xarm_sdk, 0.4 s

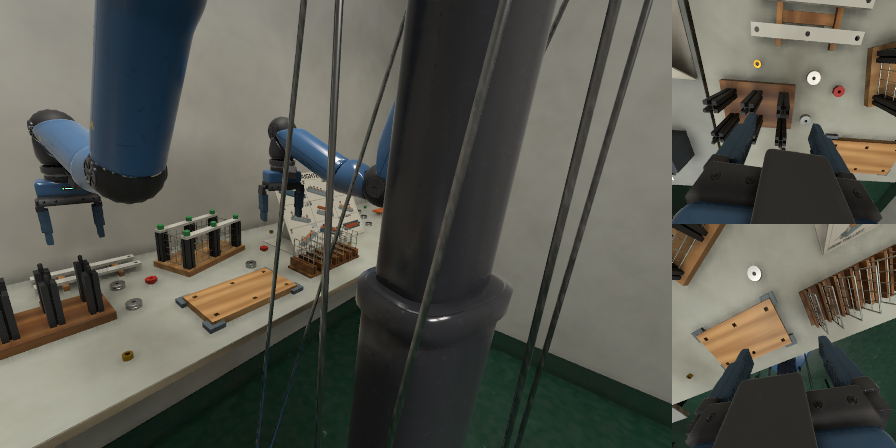R 455 -77 201, 0 0 -100, 0 -100 0, 94. L 536 379 179, 0 0 -100, 15 -99 0, 76. Base. Camera -306 280 439, 77 -56 -30, -57 -82 7
right.set_servo_cartesian([454.5, -77.0, 200.6, -180.0, 0.0, 0.0])
right.set_gripper_position(850)
left.set_servo_cartesian([535.7, 378.8, 179.0, 180.0, 0.2, 8.7])
left.set_gripper_position(683)
base.move(0.0, 0.0, 0.0)

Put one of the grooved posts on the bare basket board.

right.set_servo_cartesian([454.5, -76.4, 200.7, -180.0, 0.0, 0.0])
left.set_servo_cartesian([530.8, 386.1, 160.8, 180.1, -0.2, 14.7])
left.set_gripper_position(403)
base.move(0.0, -0.2, 0.0)
